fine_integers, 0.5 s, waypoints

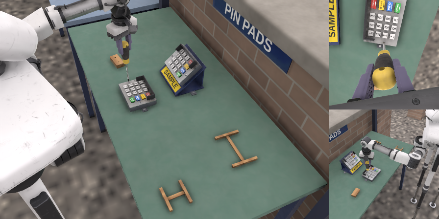R 665 260 204, 1 0 -100, -100 -4 -1, 31. Base. Camera 99 -559 913, 47 49 -73, 73 -69 1
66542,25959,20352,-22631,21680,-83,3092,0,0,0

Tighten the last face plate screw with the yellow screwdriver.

66447,26031,20335,-31046,4625,-55,2131,12,-6,0
